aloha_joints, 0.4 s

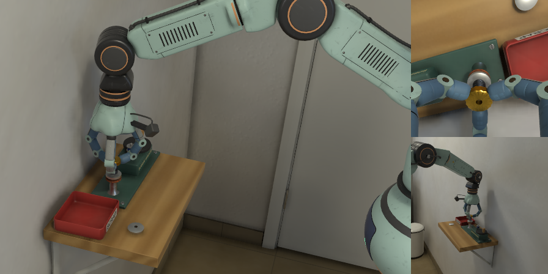R joints -20 46 61 -3 65 -26, 588 218 76, 0 0 -100, 68 74 0, 21, tips 0 -19 131, 16 9 131, -16 10 131. Torso joints 262. Camera 141 1182 780, 22 -83 -51, -95 -31 9
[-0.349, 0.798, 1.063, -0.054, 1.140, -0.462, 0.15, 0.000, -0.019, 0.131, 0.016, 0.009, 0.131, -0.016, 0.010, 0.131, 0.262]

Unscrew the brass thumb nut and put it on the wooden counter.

[-0.347, 0.800, 1.056, -0.054, 1.147, -1.329, 0.05, 0.000, -0.009, 0.125, 0.002, 0.001, 0.121, -0.001, 0.000, 0.121, 0.262]
